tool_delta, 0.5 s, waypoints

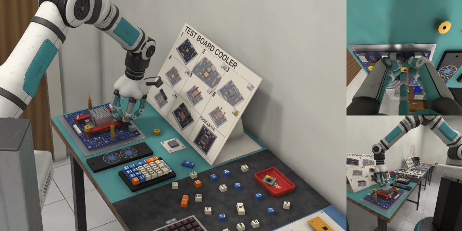R -116 1034 1534, -20 98 -4, -43 -13 -90, 16, tips 0 -14 145, 13 -5 144, 9 14 146, -11 13 147, -15 -4 146. Base. Camera 1085, 2 56 83, 100 -4 0

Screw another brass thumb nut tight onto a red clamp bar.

R500501498500500499502t500499500i501500500m500500499r500501500l499500500 B500500500
